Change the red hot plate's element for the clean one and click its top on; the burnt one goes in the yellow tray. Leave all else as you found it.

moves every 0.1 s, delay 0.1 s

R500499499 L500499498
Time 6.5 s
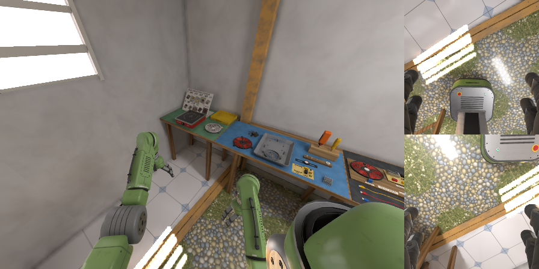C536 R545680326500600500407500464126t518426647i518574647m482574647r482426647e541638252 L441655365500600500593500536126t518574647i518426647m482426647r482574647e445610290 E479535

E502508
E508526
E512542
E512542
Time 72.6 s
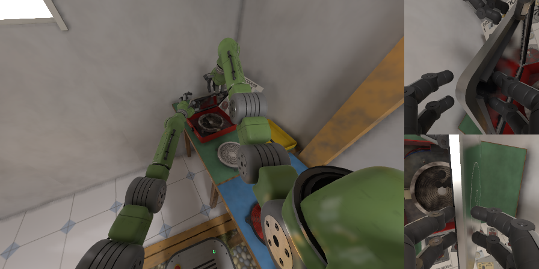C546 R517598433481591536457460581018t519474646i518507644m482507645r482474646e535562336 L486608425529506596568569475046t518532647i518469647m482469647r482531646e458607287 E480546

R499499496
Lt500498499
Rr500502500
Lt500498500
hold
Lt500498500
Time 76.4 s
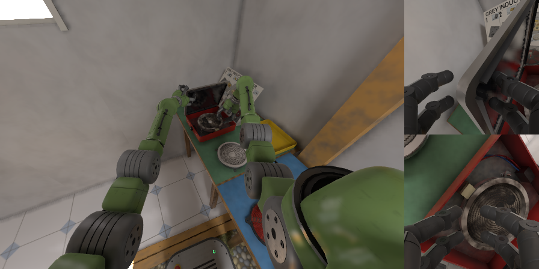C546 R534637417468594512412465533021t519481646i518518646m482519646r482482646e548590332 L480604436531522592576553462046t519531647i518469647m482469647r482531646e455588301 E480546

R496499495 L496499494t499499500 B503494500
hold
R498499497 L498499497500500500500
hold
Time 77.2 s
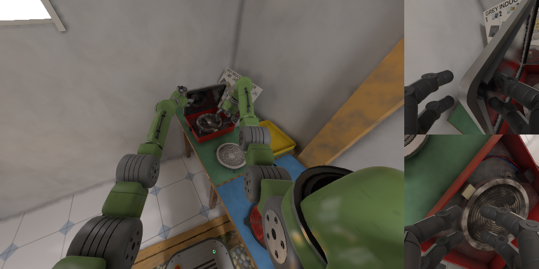C546 R533637415468594512412465533021t519481646i518518646m482519646r482482646e548592331 L478605435531523592575553462046t518532647i518469647m482469647r482531646e454591299 E480546

hold
Lt501498500
hold
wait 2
R500498498e500500502 Le500500502
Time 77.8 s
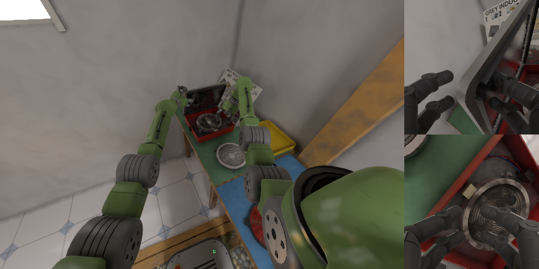C546 R533638415467594512412465533021t519481646i518518646m482519646r482482646e548592331 L478605435531523592575553462045t519531647i518469647m482469647r482531646e454591299 E480546

Re500502503 Lt500499500e499503503
R499498498e500504504 Le499505503
Re500504504 Le499505503
Re500503503 Le499504503
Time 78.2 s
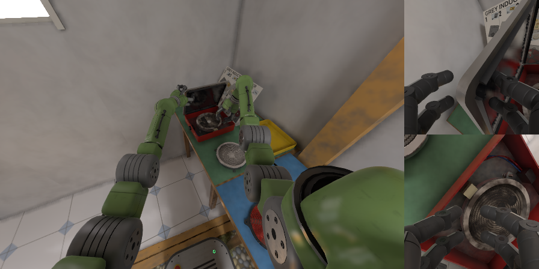C546 R533635415468594512412465533021t519481646i518518646m482519646r482482646e548591331 L478602435531523592575553462045t519531647i518469647m482469647r482531646e454590299 E480546

Re500501503 Le499502503
Re500500503 Le500501503
Re500500502 Le500500502
Re500500502 Le499499502
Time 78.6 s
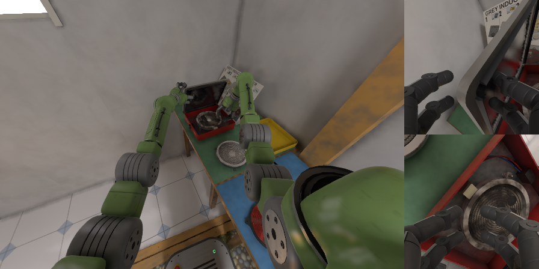C546 R533632415468594512412465533021t519481646i518518646m482519646r482482646e548590332 L478599435531523592575553462045t519531647i518469647m482469647r482531646e454589299 E480546

Lt499499499
Re500499502 Le499499503
hold
hold
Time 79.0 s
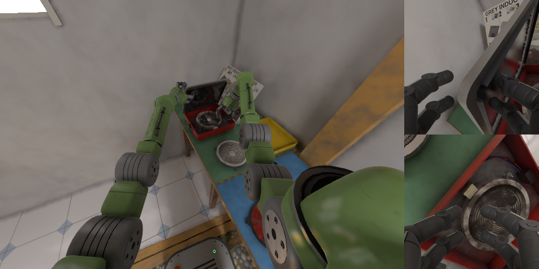C546 R533631415467594512412465533021t519481646i518518646m482519646r482482646e548590332 L478599435531523592575553462046t518531646i518469647m482469647r482531646e454589299 E480546

Re500499502 Le499499502
Lt501498500
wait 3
Lt500498501
hold
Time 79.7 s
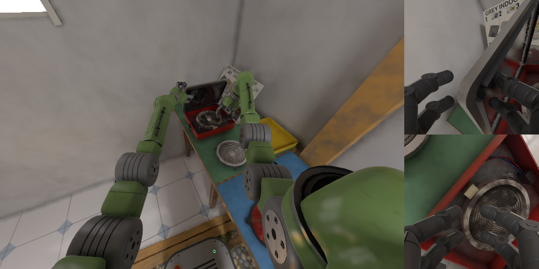C546 R533631415467594512412465533021t519481646i518518646m482519646r482482646e548590332 L478599434531523592575553462046t519531647i518469647m482469647r482531646e454589299 E480546

hold
hold
Lt500499499
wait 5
L500499497501501500500t500499500i500502500m500502500r500497500
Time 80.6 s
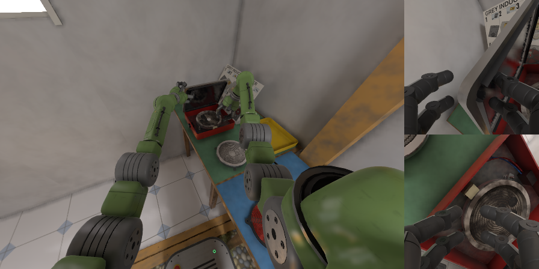C546 R533631415467594512412465533021t519481646i518518646m482519646r482482646e548590332 L478599434531523592575553462046t518531647i518469647m482469647r482531646e454589299 E480546

L501500497501502501500t500496499i500507499m500506499r500494499
L501500497501502501500t500493499i500510498m500510498r500491499
L500500497502502500500t500493499i500509498m500509498r500492499
L500500497502502500500t500493499i500507499m500507499r500494499
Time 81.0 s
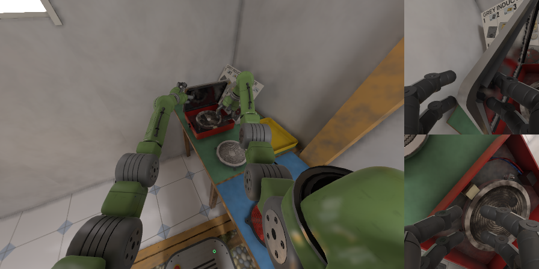C546 R533631415467594512412465533021t519481646i518518646m482519646r482482646e548590332 L479599434533522592574555461039t518530646i518475646m482474646r482526646e454590299 E480546

L500500497501502501500t500493499i500506499m500505499r500494499
L500500497501502501500t500494499i500505499m500505499r500495499
L501500497t500494499i500504499m500504499r500495499
L501500497502502500500t500495499i500504499m500504499r500496499
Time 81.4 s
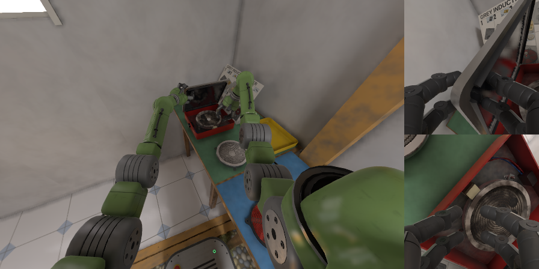C546 R532631415467594512412465533021t519481646i518518646m482519646r482482646e548590332 L479599434535521591572556459025t518523646i518483645m482482645r482520645e453592299 E480546

L501500497502502501500t500495499m500503500r500496499
L500500497502502501500i500503500m500503500
L500500497t500496500r500497500
L500500496501501500500i500502500m500502500r500497500
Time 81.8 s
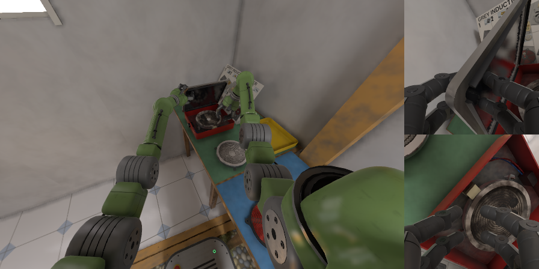C546 R532631415467594512412465533021t519481646i518518646m482519646r482482646e548590332 L480600434538519591570558459017t518519645i518486644m482486644r482516644e453593299 E480546

L501500496t500497500i500502500m500502500r500496500
Lt500496500i500503500m500503500
L500499498500500500500t500496499m500503500r500496499
Lt500496499i500503500m500503500
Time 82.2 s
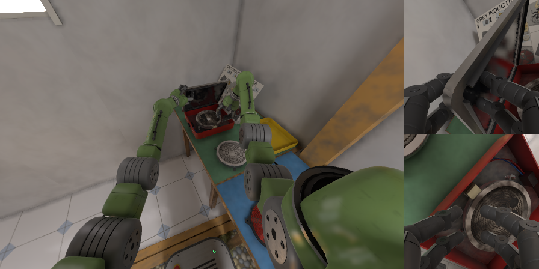C546 R533631415467594512412465533021t519481646i518518646m482519646r482482646e548590332 L480601433538518590570558459011t518516646i518489644m482489644r482513645e453595299 E480546

Lt500496499i500503500m500504500r500496500
Lt500495499i500504499m500505499r500495499
Lt500494498i500505498m500507497r500494498
Lt500493498i500507497m500509496r500492497
Lt500492498i500508497m500511496r500490497
Lt500492497i500509496m500512495r500489496
Lt500491496i500510495m500513494r500488495
L499497498t500490496i500512495m500515493r500487494
Li500513494m500516492r500486493
Lt500489495i500514493m500517491r500485493
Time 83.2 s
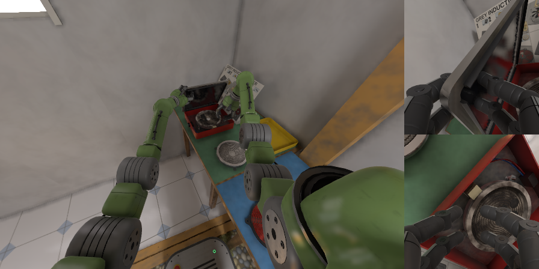C546 R533631415467594512412465533021t519481646i518518646m482519646r482482646e548590332 L481601433539519590570558458005t518513645i518492644m482490645r482511645e453594299 E480546

Lt500488495i500515493m500518491r500483492
Li500516492m500519490r500482491
Lt500487494i500517491m500520489r500481491
R499499497500503500500 L500497498t500486493i500518490m500522488r500480490
R497501495500507500500
R494505492501514500500
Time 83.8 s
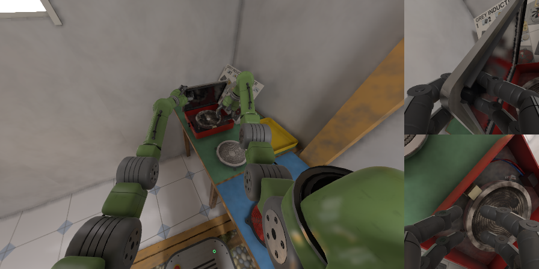C546 R533631415468594512413465535021t519481646i518518646m482519646r482482646e548590331 L480601433539519590569558458004t518512645i518492644m482490645r482511645e453594299 E480546

R491509488501522500500
R488512485501529501500
R486513483501535501500
R486515484501535501500
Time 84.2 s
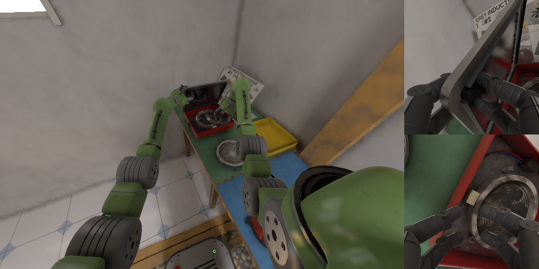C546 R529635411473593523427464559021t519481646i518518646m482519646r482482646e544601323 L481601433539519590569558458003t518512645i518492644m482491645r482511645e453594299 E480546

R487515486501532501500
R490517490501524501500
R495520494500513500500
R498519497
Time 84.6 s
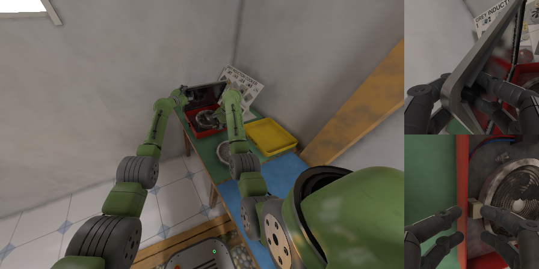C546 R525642407484593534461462584021t519481646i518518646m482519646r482482647e539612313 L481601433539519590569558458003t518512645i518492644m482491645r482511645e453594299 E480546

R499514498
R499508498t500504500i500496500m500495500r500505500
R500503498
Ri500496500r500505500
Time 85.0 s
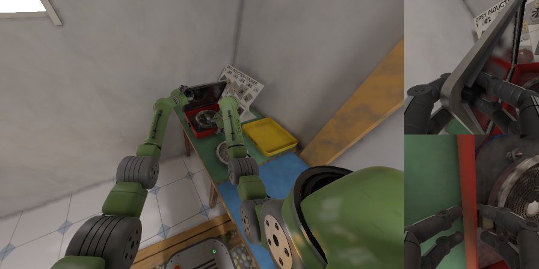C546 R524649406486593534464463586020t519482646i518518646m482518646r482482647e538615311 L481601433539519590569558458003t518512645i518492644m482491645r482511645e453594299 E480546

Rt500504500i500495500m500495500r500505500 Lt500487494i500519489m500523487r500479489
Rt500504500m500495500r500505500
Ri500495500m500495500r500505500
Rt500504501i500499500m500500499r500505500
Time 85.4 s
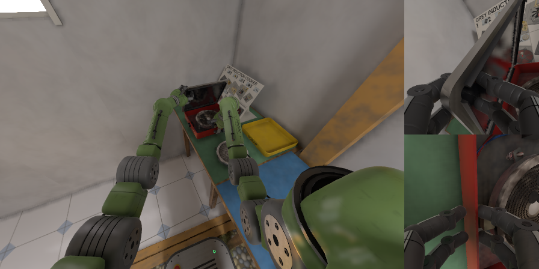C546 R524649406486593534464463586010t519487646i518513647m482513647r482488647e538615311 L481601433539519590569558458003t518512645i518492644m482491645r482511645e453594299 E480546

Rt500504501i500501500r500505500
Rt500504501i500501500r500505500
Rt500503500i500498500m500499500r500501500
Rt500504498i500491497m500492498r500506497
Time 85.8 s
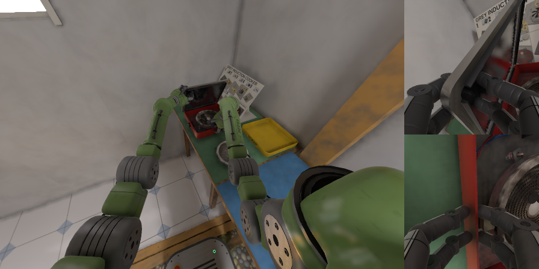C546 R524649406486593534464463586005t519492647i518513647m482514646r482494647e538615311 L481601433539519590569558458003t518512645i518492644m482491645r482511645e453594299 E480546

Rt500509494i500482492m500483493r500514492
Rt500515491i500475486m500475487r500522486
R499498498i500474486m500475486r500522486
Ri500475487m500476487 Lt501488495i500519490r500480490
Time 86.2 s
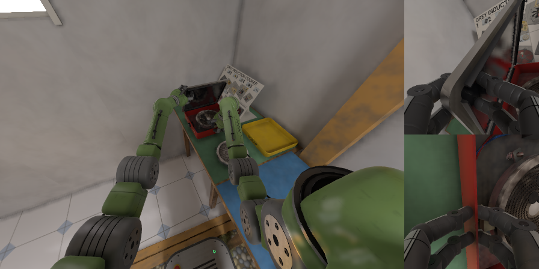C546 R524650406486593534464463586000t519496645i518510646m482511646r482497645e538615311 L481601433539519590569558458003t518512645i518492644m482491645r482511645e453594299 E480546

Rr500521488
R500497497 L500497496r500479490
R500497496 L500497495
R500497495 L500497495
R501497493 L501497494
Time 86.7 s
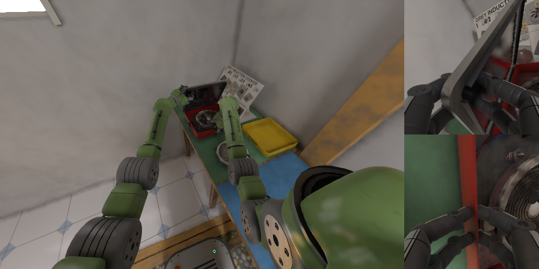C546 R524649406486593534464463586000t519496645i518510646m482511646r482497645e538615311 L481601432539519590569558458003t519512645i518493644m482491645r482511645e453594298 E480546

R501497491 L502497492
R502497490 L502497491
R502497490 L502497491
R502497489t500511494i500474485m500475486 L502496491
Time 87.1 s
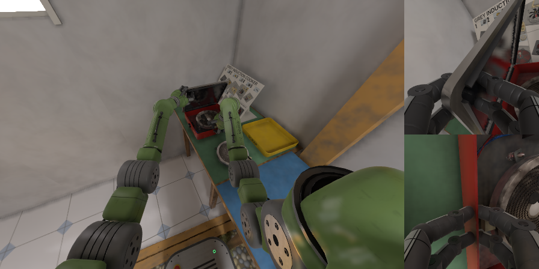C546 R525649404486593534464463586000t519497644i518511646m482511646r482498645e539616309 L482601430539519590569558458003t519512645i518493644m482491645r482511645e453596296 E480546

R502497488 L502497491
R503498488 L502497491
R502498489 L503498491
R502498490 L503497491
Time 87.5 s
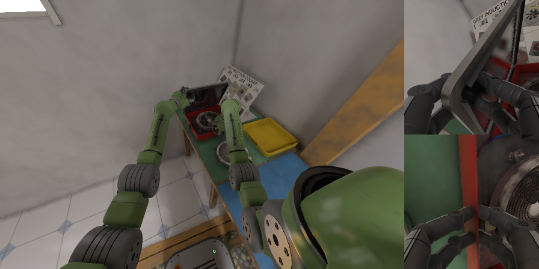C546 R526649401486593534464463586000t519497644i518510646m482511646r482498645e539618306 L483601428539519590569558458003t519512645i518493644m482491645r482511645e453598294 E480546

R502498490 L502497491
R503498490 L502497492
R503497490 L502497492
R502497490 L502497492
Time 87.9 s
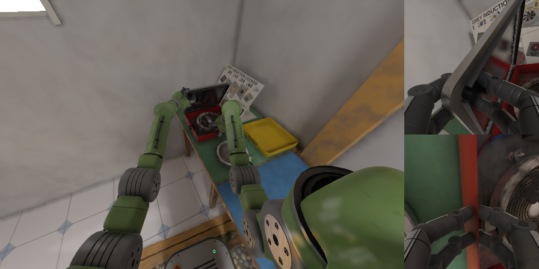C546 R526649398486593534464463586000t519497644i518511646m482511646r482498645e539619304 L484601425539519590569558458003t519512645i518493644m482491645r482511645e454600292 E480546

R502498491 L501497493
R501498493 L501497495
hold
R501498495t500510495i500473485m500474486r500519489 L500497497
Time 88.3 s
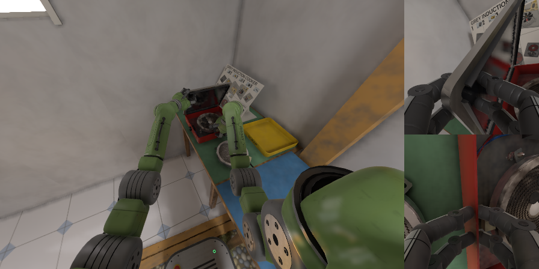C546 R527649396486593534464463586000t519497644i518510646m482511646r482498645e540620303 L484601424539519590569558458003t519512645i518493644m482491645r482511645e454602291 E480546

hold
hold
R500498497
L499498498
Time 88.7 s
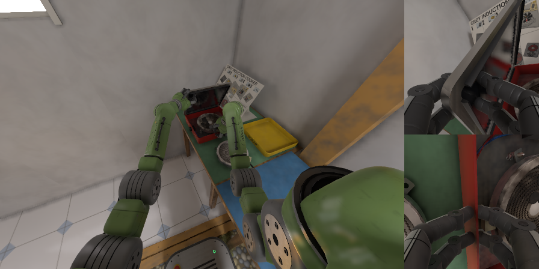C546 R527649396486593534464463586000t519497645i518510646m482511646r482497645e540620302 L485601424539519590569558458003t519512645i518493644m482491645r482511645e454602291 E480546

L499498498
Lt500488495m500523486r500479490
R500499499
hold
Rt500506497i500483492m500484492r500512494
Rt500501499i500497499m500497499r500502499
Rt500499500i500501500m500501500r500499500
Rt500499500i500502500m500502500r500499500
Rt500498500i500502500m500502500r500498500
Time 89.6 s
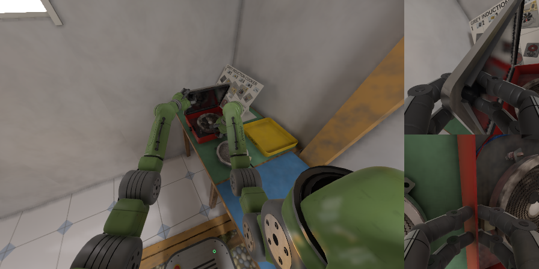C546 R527649396486593534464463586002t519495645i518512647m482513646r482495645e540620303 L484601424539519590569558458003t519512645i518493644m482491644r482511645e454602291 E480546

R499499499t500498500i500502500m500502500r500498500
Rt500490501i500507500m500507500r500489501
Rt500489501m500507500r500488501
Ri500504500m500505500r500489501
Rt500495501m500501500
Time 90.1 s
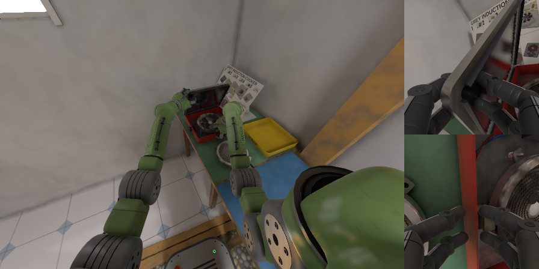C546 R527650396486593534464463586018t519485646i518518647m482519646r482486646e540620303 L484601424539519590569558458003t519512645i518493644m482491644r482511645e454602291 E480546

R499498498
R500497498m500499500
R500494498
R500487498
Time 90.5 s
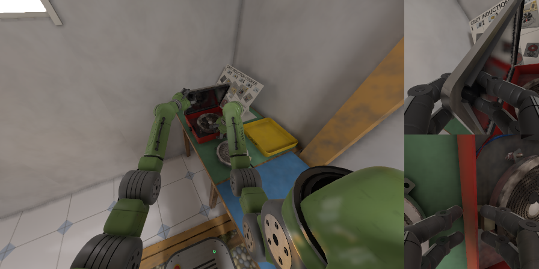C546 R527649396486593534464463586021t519482647i518519647m482519646r482482646e540620303 L484601424539519590569558458003t519512645i518493644m482491644r482511645e454602291 E480546

R500481500500498500500
R501476504500492500500
R503476510500484500500
R505479516500475499500
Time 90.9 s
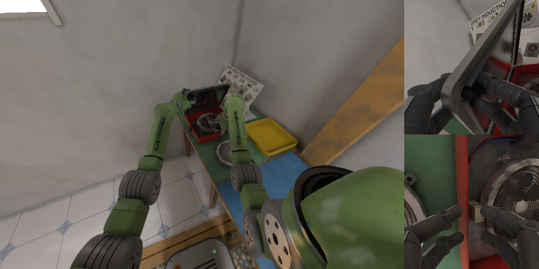C546 R527641398483593533457463582021t519482647i518519647m482519646r482482646e540616305 L484601424539519590569558458003t519512645i518493644m482491644r482511645e454602291 E480546

R507484519499469499500
R506484520499468499500
R506485518500471500500
R504488513500477500500
